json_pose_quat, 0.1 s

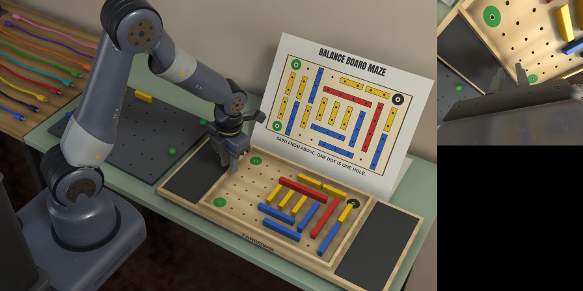R 409 -177 90, -1 -1 -100, -29 -96 1, 26. Base. Camera -458 -754 1130, 60 42 -68, 56 -83 -2
{"arm": {"position": [0.409, -0.177, 0.090], "rotation": [0.004, 0.989, -0.149, -0.005], "gripper": 0.026}, "base": [0.000, 0.000, 0.000]}

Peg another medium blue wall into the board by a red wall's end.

{"arm": {"position": [0.405, -0.124, 0.090], "rotation": [0.000, 0.978, -0.209, -0.005]}}
